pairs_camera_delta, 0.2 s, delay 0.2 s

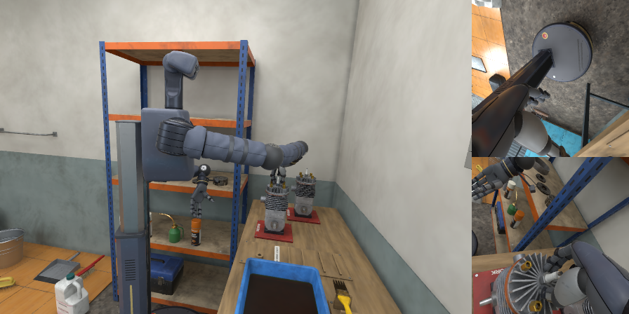R 216 132 1177, -5 98 20, -58 -19 79, 25, tips 15 27 125, 23 67 125, 6 67 125, -10 40 66, -21 39 60. L -156 268 1182, 40 56 -72, 64 -74 -22, 96, tips 15 12 123, 21 -106 124, 4 -106 125, -13 -107 122, -28 -104 102. Base. Camera 602, 5 -98 -18

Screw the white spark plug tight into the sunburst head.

R: position x=+0 y=+0 z=-1 rotation rx=+0.0 ry=-5.0 rz=-1.3 grip=-9 thumb thumb_x=+0 thumb_y=+7 thumb_z=-2 index index_x=+0 index_y=-4 index_z=-1 middle middle_x=+0 middle_y=-3 middle_z=-1 ring ring_x=+0 ring_y=+0 ring_z=+0 little little_x=+0 little_y=+1 little_z=-1 | L: position x=+0 y=+0 z=+0 | base forward=+0 left=+0 turn_left=+0.0
